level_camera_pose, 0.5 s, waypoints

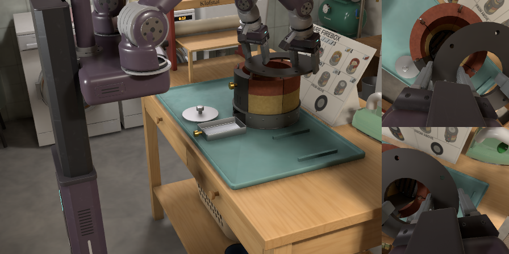R 349 548 1504, 18 96 21, 79 -1 -62, 61. L 206 548 1615, 19 96 22, 79 -2 -61, 60. Base. Camera 792, -2 45 90, 100 4 0
R587637626518596521579499438061 L552637654519596522579498439060 B500500500

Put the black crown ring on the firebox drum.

R579638648517596523579500439050 L543639676518596524580500440050
